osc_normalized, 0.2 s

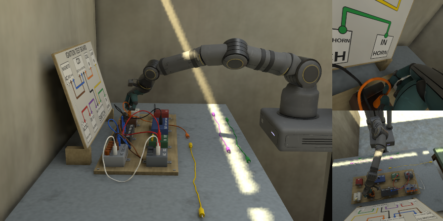R 696 -130 75, 21 10 -97, 45 -89 1, 0, tips 14 31 91, 18 45 92, 5 36 60. Base. Camera 536 1353 470, 1 -97 -26, -100 -1 1

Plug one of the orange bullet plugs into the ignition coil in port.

[0.003, -0.002, -0.019, 0.000, 0.000, 0.000, 1.00, 0.004, 0.017, -0.019, 0.004, -0.017, -0.020, 0.000, 0.000, -0.011, 0.000, 0.000, 0.000]
